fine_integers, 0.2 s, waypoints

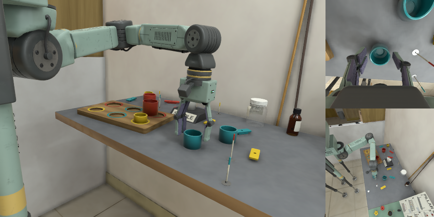R 501 -302 44, 0 0 -100, -3 -100 0, 68. Base. Camera -43 -545 273, 81 52 -27, 55 -83 6
50074,-30150,4425,-31394,416,5,6795,0,0,0

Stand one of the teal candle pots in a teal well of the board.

50102,-30151,3417,-31392,403,-10,6795,-9,9,-1
